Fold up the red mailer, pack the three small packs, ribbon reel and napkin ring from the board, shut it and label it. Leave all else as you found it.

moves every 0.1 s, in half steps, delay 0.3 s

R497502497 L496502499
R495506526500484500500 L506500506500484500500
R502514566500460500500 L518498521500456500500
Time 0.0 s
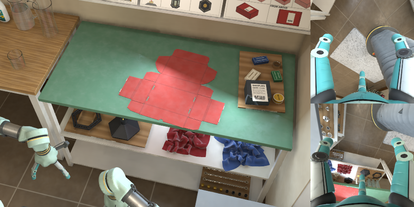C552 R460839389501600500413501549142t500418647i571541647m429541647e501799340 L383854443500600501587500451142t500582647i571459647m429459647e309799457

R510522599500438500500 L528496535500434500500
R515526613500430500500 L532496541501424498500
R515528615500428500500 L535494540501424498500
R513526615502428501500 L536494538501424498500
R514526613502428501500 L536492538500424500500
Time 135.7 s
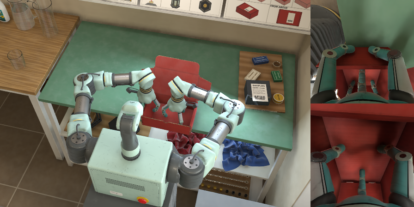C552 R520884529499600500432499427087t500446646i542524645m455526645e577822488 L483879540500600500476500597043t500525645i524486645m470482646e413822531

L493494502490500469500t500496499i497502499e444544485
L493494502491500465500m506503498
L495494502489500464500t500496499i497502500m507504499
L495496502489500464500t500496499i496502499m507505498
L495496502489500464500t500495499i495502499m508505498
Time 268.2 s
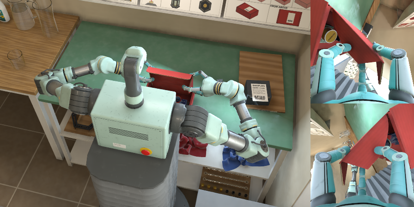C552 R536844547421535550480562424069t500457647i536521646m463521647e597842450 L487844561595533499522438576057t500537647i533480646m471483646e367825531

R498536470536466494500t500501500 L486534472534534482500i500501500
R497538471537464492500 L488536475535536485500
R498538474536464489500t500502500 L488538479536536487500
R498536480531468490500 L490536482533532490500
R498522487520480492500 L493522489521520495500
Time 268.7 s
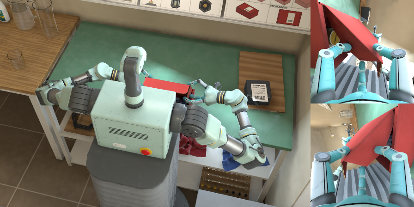C552 R535852539410524536499582443069t500457646i537521647m463521647e595845448 L484851554596521481528418550057t500537647i533480646m470482646e370835525

Rt500502500 L498508493
Rt500502500
Ri499500500
hold
R498496499498500495500t500502500 L499496497500500506500
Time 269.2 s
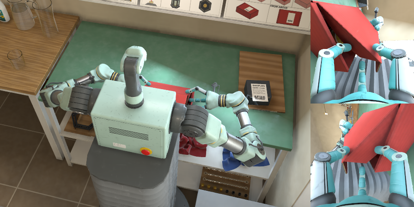C552 R535858536406524525513590459069t500458647i537521647m463521647e595844451 L482857551592521468531410530057t500537647i533481646m470482646e373836526

R503488497488498479500i499499500 L492490497502500524500
R508480496479496463500 L487480495502500543500
R510474495474494453500 L483474494502500554500
R508472496473494450500 L483472494504498556500
R508472496473494450500 L485470495504498556500t500499500
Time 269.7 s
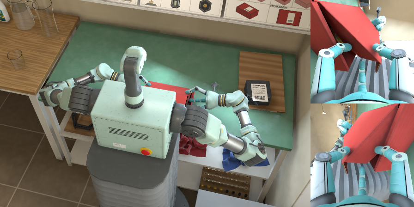C552 R535857535408532523520587455068t500459647i536522647m463521647e599840453 L481857551590529468539413530057t500537647i533480646m470482646e370831530

R510468497472496448500i501500500 L486472497503498552500t500501500i499501500m498499500
R510458497473500444500t500499500e518436587 L492482499501498534500t500507500i503498500m493497500
R510452497477502443500e511436591 Lt500507500
R505464498488502462500 Lt500507499
Rt500499500
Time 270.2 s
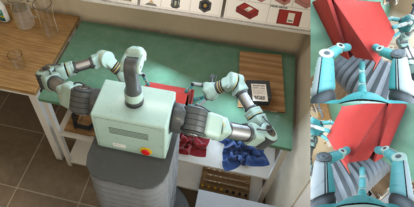C552 R538852534428569508552561440067t500459647i536521647m463521647e607825468 L477852550570565470571436529057t500536647i533481646m469482646e371815541

hold
hold
R503478497493500478500 L503498499503502503500
R503458499484502454500 L503498499506502506500t500499501
R500442500479502438500 L500498500t500498501
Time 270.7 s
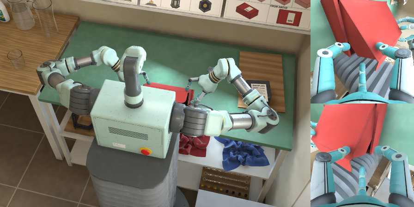C552 R539847534445583503562544435068t500458647i536521647m463521647e608819476 L477852550568567470573438529069t500545646i536479646m464479646e371815542

R493442502479502438500
R473444505480502442500 Lt500497500
R447450507483502452500
R416462511490502469500 Lt500496500
R393474516e407468601 Lt500496500
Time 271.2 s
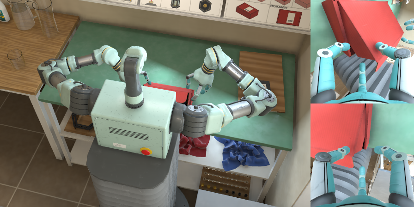C552 R540838534478597492572510431069t500458647i537521647m463521647e603801499 L477852551566569471575440527069t500545647i536479646m463479646e372814543

R380482517 Lt500495500
R380488515500500500500
R399506511
R425526508 Lt500496499
R458546504 Lt500496499
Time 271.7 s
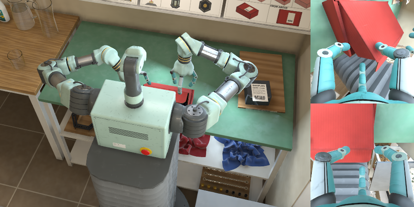C552 R519832538496599486571492430069t500458647i537521647m463521647e581793523 L477852551566569471575440527069t500543647i536479646m463479646e372814543

R485552501 L500494500499498504500
R499538497 L483478519491484520500
R503516497 L469462546481468536500
L486466578473456548500t500501500
R501500496 L519486596471454551500t500502500
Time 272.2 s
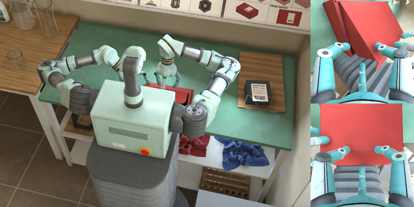C552 R506840540496599485571492430069t500458647i537521647m463521647e573799527 L477851551565570471576441528067t500541647i536479646m463479646e372813544

Ri499501500 L550504604471454553500t500503500
L562510608471452551500
L571516599471452551500
Ri499501500 L579524583474454550500
L595538548478460545500
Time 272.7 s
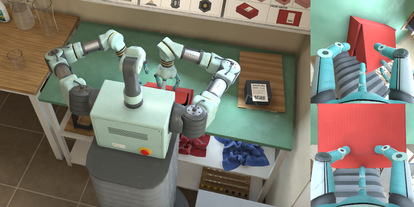C552 R506841540496599486571492430069t500458647i537521646m463521647e573800527 L478849571545585473575480563067t500541646i536479646m463479646e391802558

L607550514482464540500
Ri499502500 L614558489484470535500
L612560478485472531500
L598560473487476525500
L580558471491482520500
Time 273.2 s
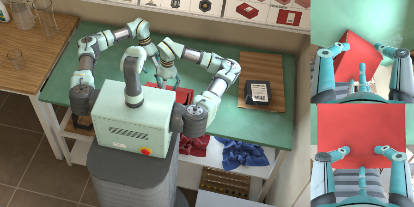C552 R507841540496599486571492430068t500458647i537520646m463521647e573800527 L497857585523591466550519585068t500542646i536479646m463479646e429799565

L549556470496490511500
Ri499502501 L523548472
L505532480
hold
hold
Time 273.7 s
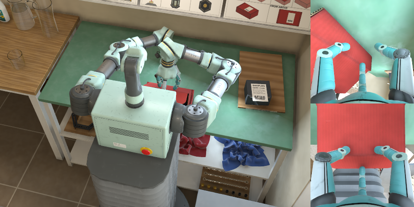C552 R507841539496599486571493430068t500458647i536521646m463521647e573800527 L516871579512591460532534588068t500542646i536479646m463479646e454804558

hold
hold
L498496495
R498500495507500498500
R496504494521498495500
R496508492535498491500i500501500
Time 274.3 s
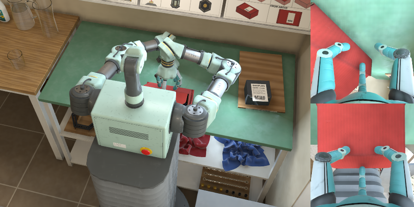C552 R507841539496599486571493430068t500458647i536521647m463521647e573800527 L517874578513591461533533588068t500542646i536479646m463479646e454805558

R494510492539498490500e503476503
R494512492541498491500i500500499e498468506
R496512492539500490500e495462509
R496516494541500491500e490464511
R498516495541500491500i501499500e480460514
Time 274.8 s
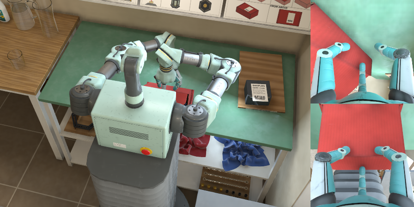C552 R507843539502600506572503431069t500458647i536522647m463521646e573795527 L517874577513591461533533588068t500542646i536479646m463479646e454805558

R498520499537500490500e475466517
R502526507530500492500m500499501e478470514
R503532516e489478507
R505534523503500499500e507490498
R505532521495500502500m502498500e515498493
